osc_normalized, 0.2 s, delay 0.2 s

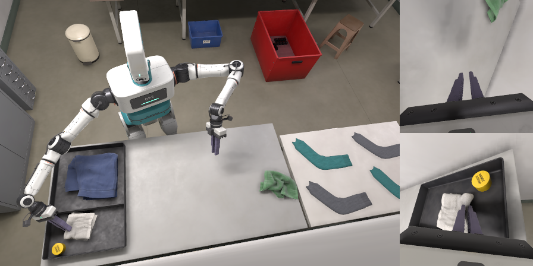R 531 -645 33, 61 31 -73, -29 -77 -57, 8. L 518 232 181, 54 -20 -82, 84 14 52, 18. Base. Camera 906 -150 1429, -38 25 -89, 44 89 7

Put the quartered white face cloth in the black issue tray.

[-0.010, -0.023, 0.005, -0.020, -0.008, 0.006, 0.92, 0.000, 0.000, 0.000, 0.000, 0.000, 0.000, 0.72, 0.000, 0.000, 0.000]
